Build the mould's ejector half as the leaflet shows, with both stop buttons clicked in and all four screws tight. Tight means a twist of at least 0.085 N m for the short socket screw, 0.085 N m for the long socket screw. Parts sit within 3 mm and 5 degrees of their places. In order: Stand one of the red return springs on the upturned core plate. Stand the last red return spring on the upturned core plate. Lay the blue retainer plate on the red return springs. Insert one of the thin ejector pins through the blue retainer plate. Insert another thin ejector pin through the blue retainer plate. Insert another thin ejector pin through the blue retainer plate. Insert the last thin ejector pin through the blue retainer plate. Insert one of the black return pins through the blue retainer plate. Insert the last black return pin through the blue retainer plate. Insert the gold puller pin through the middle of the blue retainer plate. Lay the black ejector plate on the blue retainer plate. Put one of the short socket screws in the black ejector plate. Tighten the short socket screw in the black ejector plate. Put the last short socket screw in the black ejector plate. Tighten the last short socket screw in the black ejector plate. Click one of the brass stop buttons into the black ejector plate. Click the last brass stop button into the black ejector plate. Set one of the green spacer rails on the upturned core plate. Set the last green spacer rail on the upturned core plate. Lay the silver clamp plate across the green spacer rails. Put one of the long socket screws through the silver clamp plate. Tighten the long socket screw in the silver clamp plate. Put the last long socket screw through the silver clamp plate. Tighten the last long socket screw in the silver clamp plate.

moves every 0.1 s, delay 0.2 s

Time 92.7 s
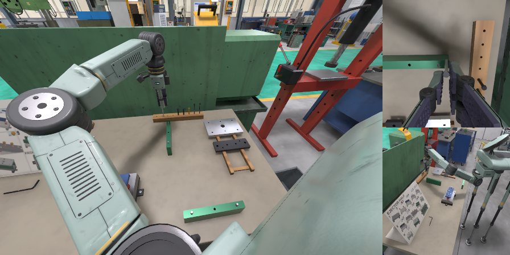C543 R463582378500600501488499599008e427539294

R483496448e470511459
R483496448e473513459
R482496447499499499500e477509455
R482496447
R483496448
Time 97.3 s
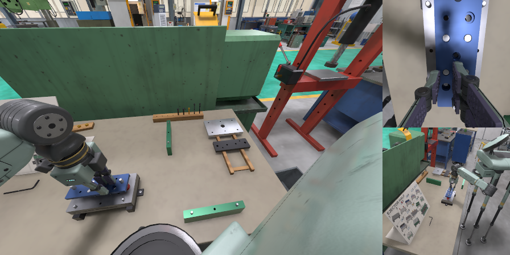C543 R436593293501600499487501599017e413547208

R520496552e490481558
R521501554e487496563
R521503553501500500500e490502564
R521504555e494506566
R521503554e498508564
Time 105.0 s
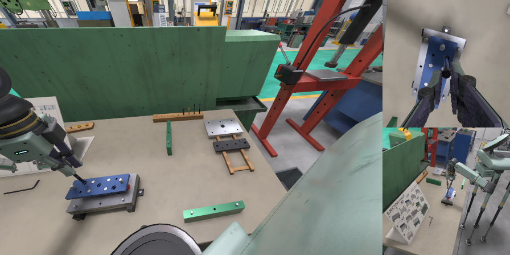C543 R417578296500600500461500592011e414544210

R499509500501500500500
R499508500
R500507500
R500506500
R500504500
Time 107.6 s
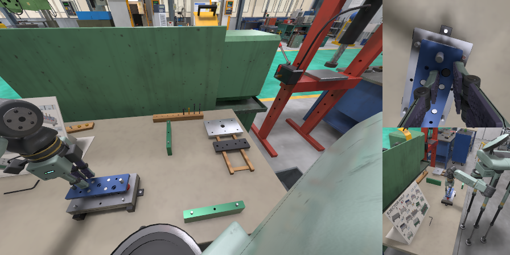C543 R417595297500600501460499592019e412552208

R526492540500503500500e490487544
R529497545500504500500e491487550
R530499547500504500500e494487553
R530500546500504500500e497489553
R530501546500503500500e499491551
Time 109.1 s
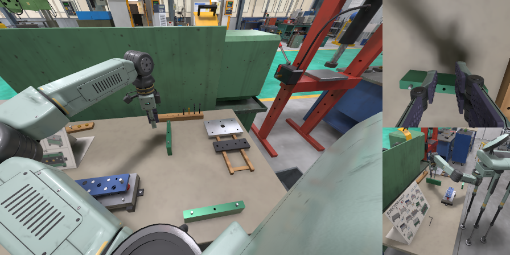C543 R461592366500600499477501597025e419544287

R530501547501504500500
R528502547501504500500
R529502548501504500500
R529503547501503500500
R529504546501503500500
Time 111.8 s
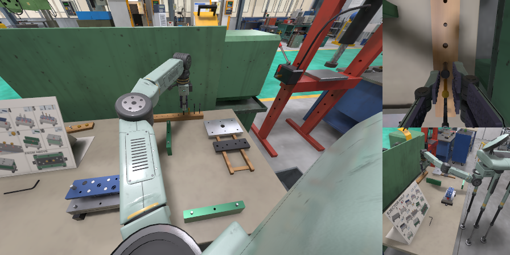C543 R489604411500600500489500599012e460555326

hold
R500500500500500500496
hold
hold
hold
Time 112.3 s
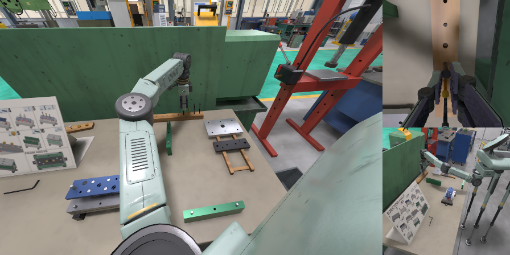C543 R489604411500600500489500599011e460555326

hold
R500493500
R500485500
R500481499
R499481497
R494480485500499501500
R487480470500498500500
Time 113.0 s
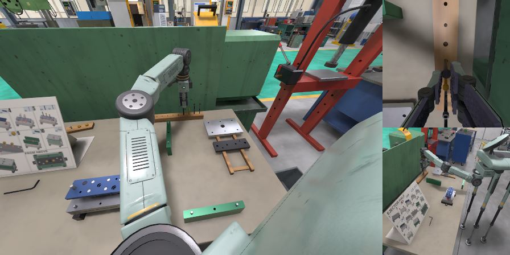C543 R489597410500600501489499599011e461552325

R482481458500495500500
R479483451499492499500
R479486449498491499500
R478487447498492499500
R479488447499493500500e463490460
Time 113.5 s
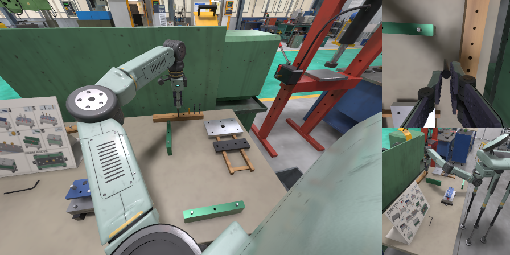C543 R480588389500600501479498598011e439543310

R479488448499493500500e464498461
R478488448499493500500e467498459
R478487448498493499500e471495456
R478487447498492499500e475493453
R479488448499492500500e478494452
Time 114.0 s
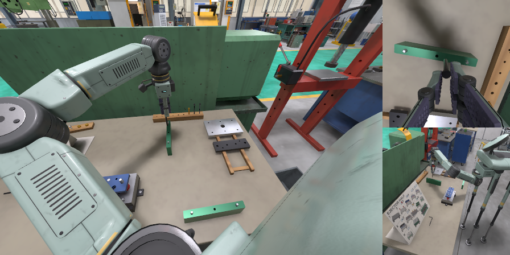C543 R469582362500600502467498594011e421539287

R478488448499493500500
R478488447499493500500
R478488447499493499500
R479488448499493500500
R478488449498493500500e495497445
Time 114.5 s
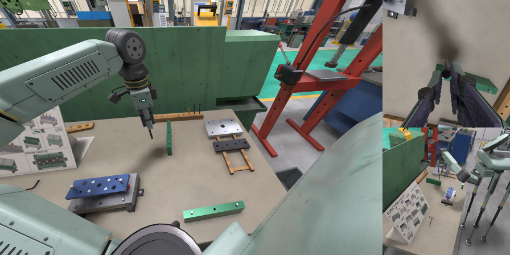C543 R458576335500600502454498589011e412537260

R478488447498493500500
R478490447499492499500
R478494447499492499500
R479501448499492500500e507509440
R480509451499493500500e516503436
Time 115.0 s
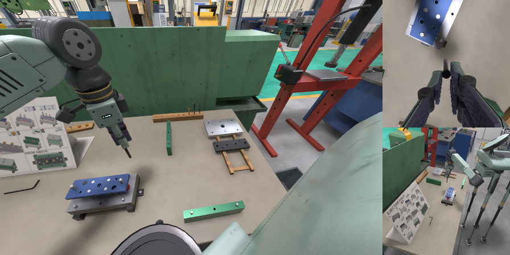C543 R447571308500600501443499582011e410539231

R486518466e514504452
R493522482
R497516494
R499506499
hold
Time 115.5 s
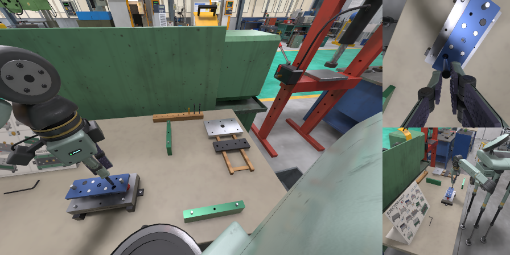C543 R441578293500600500438500579011e414542210

hold
R500503499501500501500
R500507498
R500508498501500501500
R499508499
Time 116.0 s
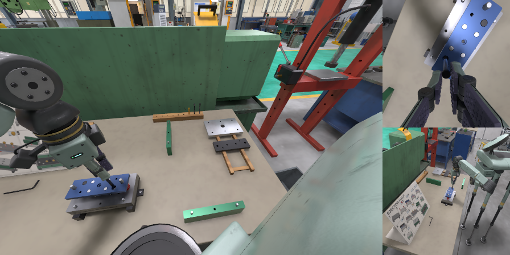C543 R441580293499600501438498579011e414543210

R499507500
R500507500
hold
hold
hold
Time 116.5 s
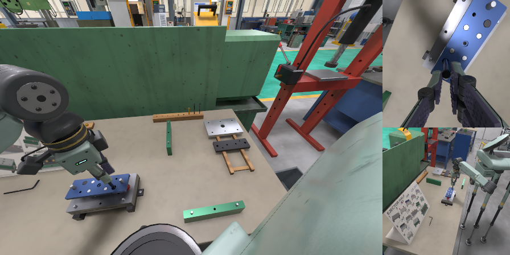C543 R441583293499600502438498579011e414545209

R500505500
R500511500
R500514500
R500513500
R500513500
R500513500
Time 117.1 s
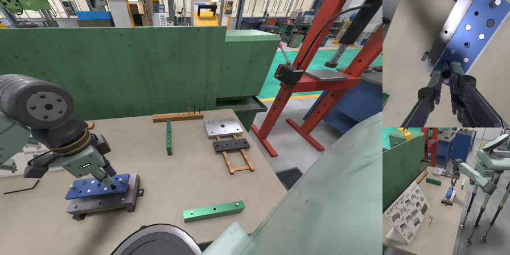C543 R441587293499600501438498579011e413546208

R500514500
R501513500
R500511500e497508499
R500509499
R500506500
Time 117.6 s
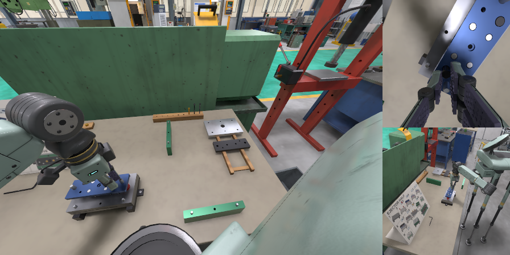C543 R441594293498600502438498578011e413549208

R500502500500501500510
R500500500500500500508
R500500500500500500500
R500500500
hold
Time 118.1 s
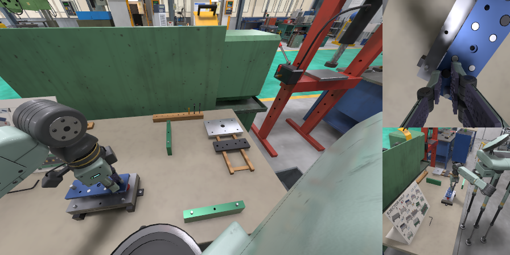C543 R441596293499600502438498579018e412550208

hold
R502487503
R505475509500500500505
R512475525500503500500
R518485539500506500500
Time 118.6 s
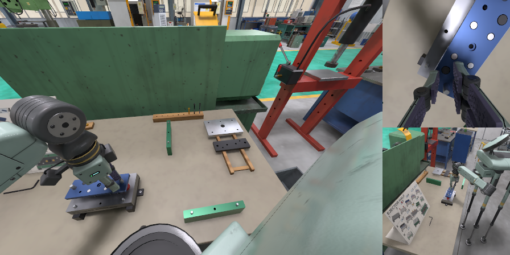C543 R442591294499600502439498579020e413547210

R523493549500507500500e492479560
R524499550500506500500e495483561
R524501551500507500500e498488562
R524501551500507500500e496502566
R525501551501507500500e499507565
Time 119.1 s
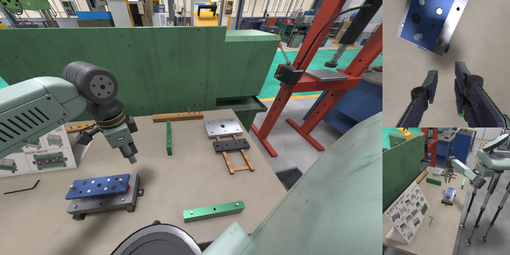C543 R453587318499600501448499585024e410537239

R524502550501506500500e506502560
R524502551501506500500
R524502550500506500500
R524501552501507500500e519503554
R524501551501507500500e517516556
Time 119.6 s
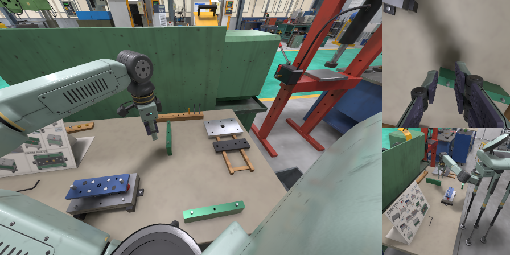C543 R465588344499600500458500591024e414538271

R524502551501507500500e520519555
R524503551501506500500
R525502551501506500500
R524501550501507500500
R523502551501507500500
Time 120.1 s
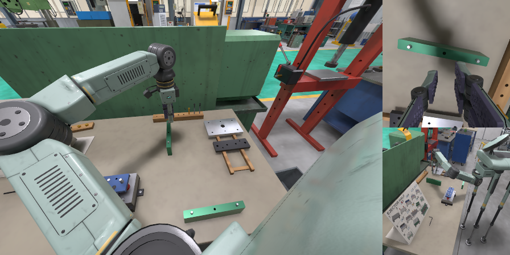C543 R478588370500600500469500595024e427543298

R523502551501506500500
R524502552501506500500
R524503551501507500500
R524507550501507500500
R522512547501507500500
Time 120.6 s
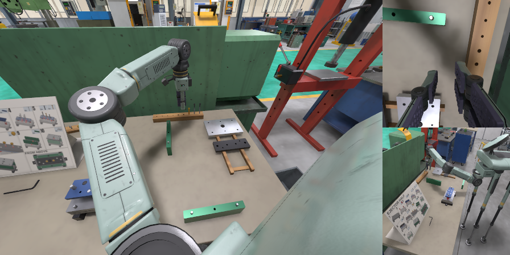C543 R491589397500600499481501598024e450547318

R516519535
R507522519501502501500
R501515508
R499506503
R500501500
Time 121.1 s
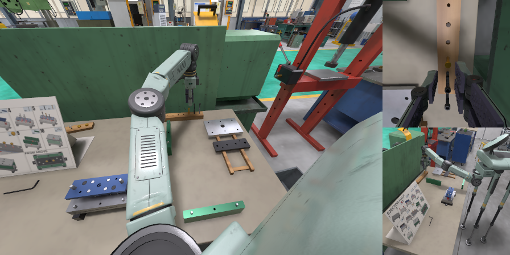C543 R498596411500600499488501599024e469553328

hold
hold
R500509500
R500517500
R499519501
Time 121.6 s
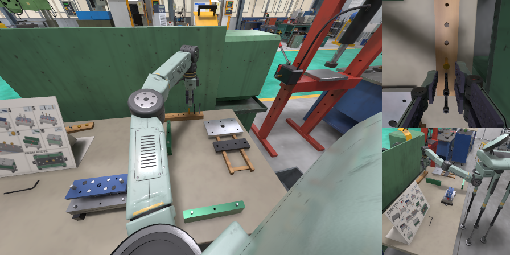C543 R498598411500600500488500599024e468554328

R500515500
hold
R500503500
hold
R500500500500500500484
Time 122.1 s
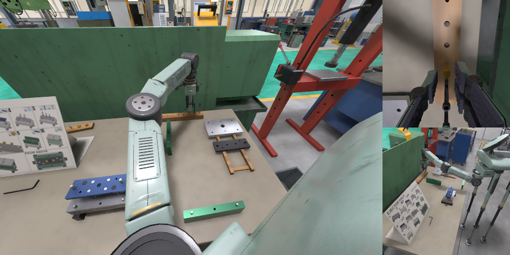C543 R498604411500600500488500599024e466557328

hold
hold
hold
R500500500500500500496
hold
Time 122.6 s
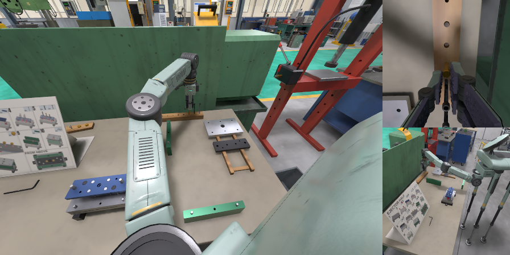C543 R498604411500600500488500599010e466557328

hold
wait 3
R500493500
R500486500
R500481500
R499481498
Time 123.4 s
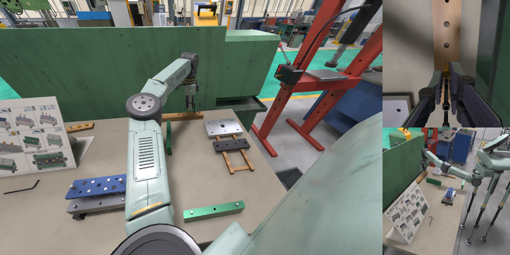C543 R498602411500600500488500599010e467555328

R494478490
R488475479500501500500
R480477467500507500500
R475483458500512500500
R471488453500514500500
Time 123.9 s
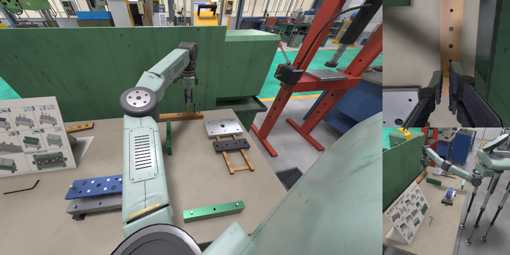C543 R495591406500600500489500599010e458549323

R471491451499514499500
R472493452499514499500
R472494452499513500500
R471494451498512500500
R472494452498512500500
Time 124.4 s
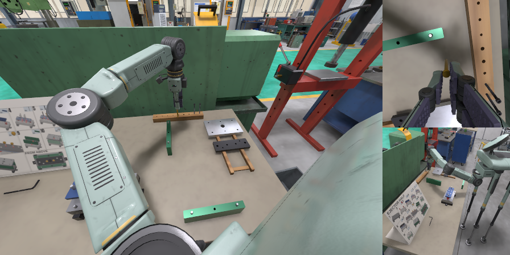C543 R480586381500600502514498599010e432544303

R472495453499512500500
R472494453499512500500
R472494452498512500500
R471494451498512500500
R471495451499512499500
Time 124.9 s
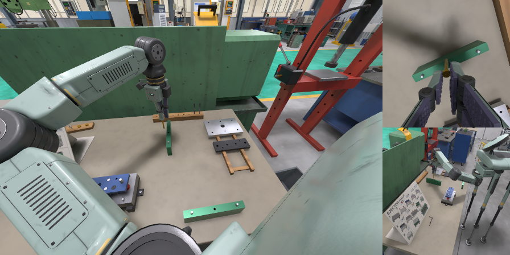C543 R466582357499600501534499594010e416543281

R472494452499512499500e479514455
R472494452499512500500e485506450
R472494453499512500500e491498446
R472494452499512500500e493501445
R471494451499513500500e498499442
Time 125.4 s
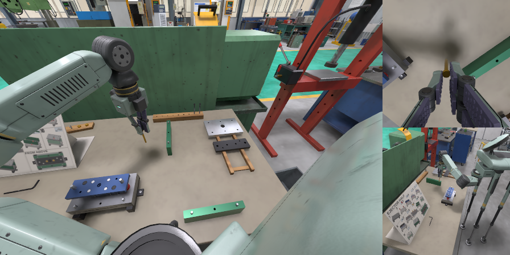C543 R451579332500600501553499585010e406546255

R471495451499513500500e504496438
R472495452499513500500e508497439
R472496452499514500500e512498441
R473499455499514500500e515500444
R478503463499509500500e516499453
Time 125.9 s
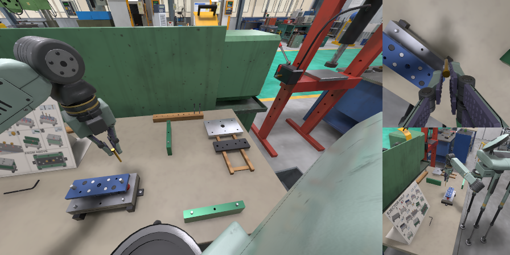C543 R437577307500600501571499570010e408546223

R485506475499504500500e512501469
R492505487e506502483
R497503495e501503496
hold
hold
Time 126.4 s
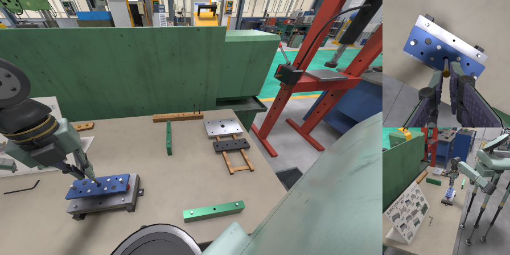C543 R428578293500600501579500562010e413547208

R500503501
R500507501499500500500
R500509501
R500508500
R500507500
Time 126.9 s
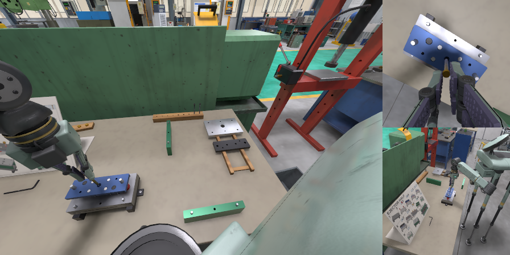C543 R428580293500600499579501562010e413548209

R500506500
R500504500
hold
hold
hold
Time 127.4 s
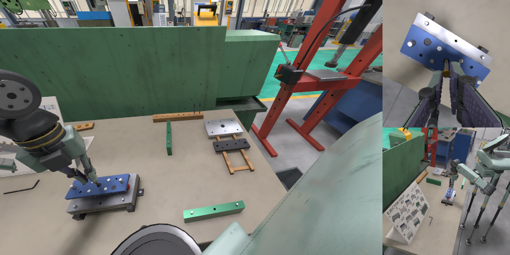C543 R428583293500600499579501562010e412549208

R500507500
R500513500
R500517500e503499494
R499516500e507491492
R500516500e506493493
R500516500
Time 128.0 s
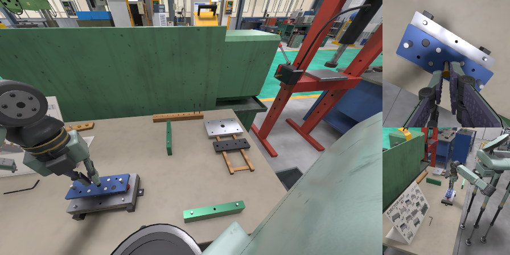C543 R428589293500600499579501562010e413549206

R500515500
R500512500
R500507500
R500503500500500500508
R500500500
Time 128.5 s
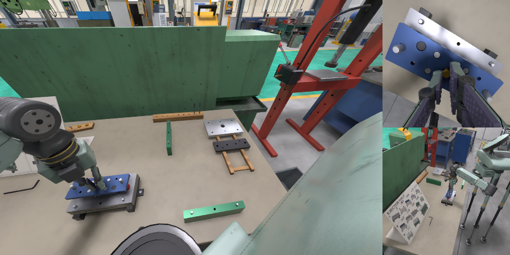C543 R428596293500600499579501562010e413550205

hold
hold
hold
hold
R501485501
R505471503500502500540
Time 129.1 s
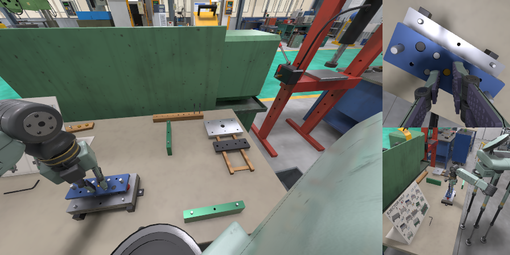C543 R428596293500600499579501562018e413550205

R518468509500509500540
R533475516500517500540
R544490521500522500540
R550502524500525499538
R552509525500526499500
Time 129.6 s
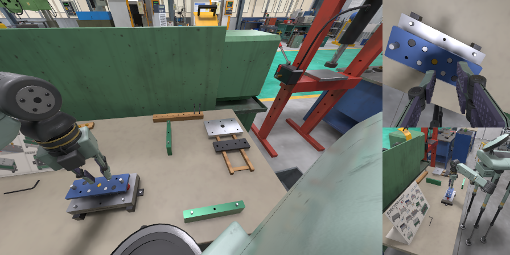C543 R438584298499600500588501548038e412543216

R551510525500526499500
R552510525500526499500e494496559
R553510525500526499500e493508570
R553511526501526499500e498511573
R552511526501526499500e507505569
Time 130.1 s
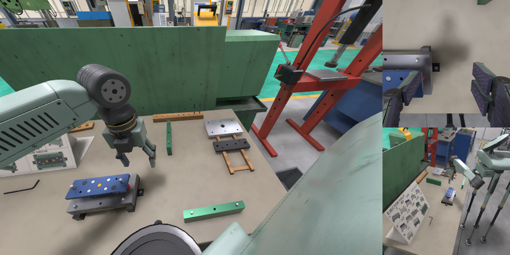C543 R464588310499600499600501504072e408541246

R552510525501526499500e515501567
R552509525500526499500e518513573
R552510526500526499500e522516571
R552511526501526499500e530511564
R552510525501525500500e535504556
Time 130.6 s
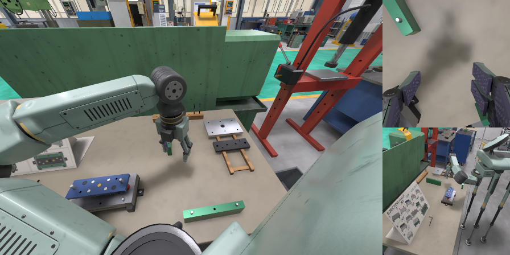C543 R492594324500600499591500458072e416545283

R553510525501526499500
R551510525501526499500
R551510525501526499500
R552509526501526499500
R551510526501525499500
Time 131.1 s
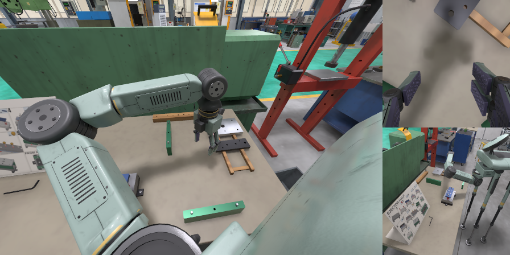C543 R519599336500600499562500421072e437548310

R550511525501527499500
R547512523501527499500
R536515518501519500500
R522516513501509500500
R509511507
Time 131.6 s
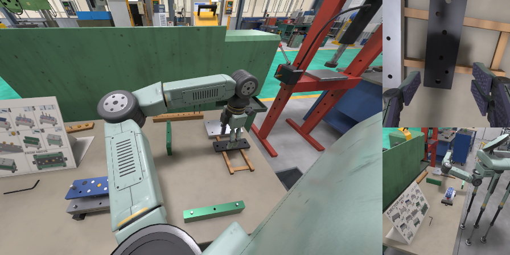C543 R544604349500600499520499402072e460553325

R503504503501501499500
hold
hold
R499509499
R499519498500500499500
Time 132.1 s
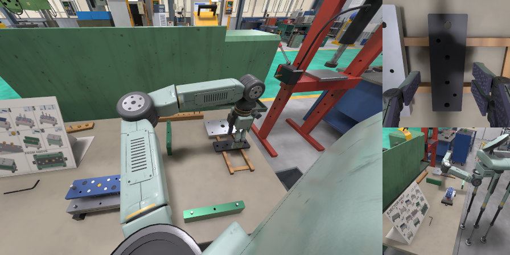C543 R548608351500600500515500401072e462555326

R500522499
R500518500
R500510500
hold
hold
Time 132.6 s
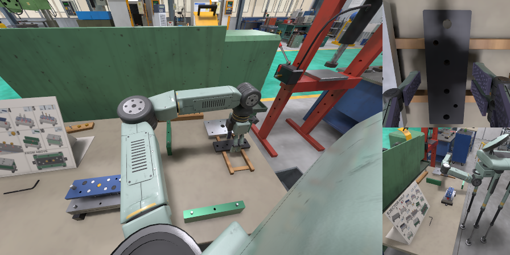C543 R548616351501600500515500401072e461559327

R500500500500500500460
R500500500500500500460
R500500500500500500460
R500500500500500500460
R500500500500500500460
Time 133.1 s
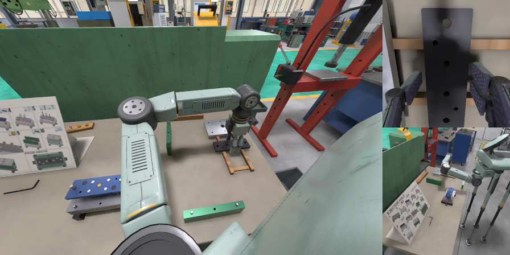C543 R548617351501600500515500401061e461559327

R500500500500500500490
R500500500500500500490
R500500500500500500490
hold
hold
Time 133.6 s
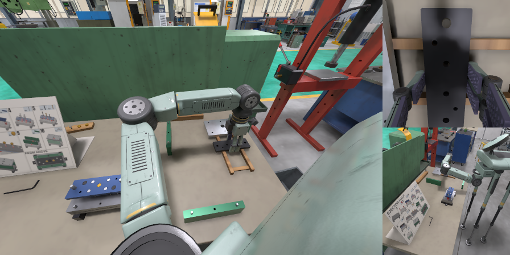C543 R548617350501600500515500401056e461559327

R500489500
R499477499
R495462496
R490453492501498500500
R487454490501489500500
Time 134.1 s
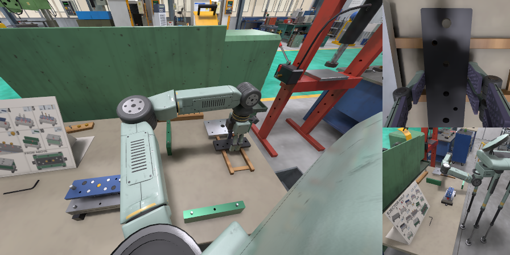C543 R548611350500600500515500401056e460555326

R485461489500479500500e488480488
R483466487499474500500e485481486
R483469487499475500500
R486474489500481501500
R491482492500488501500
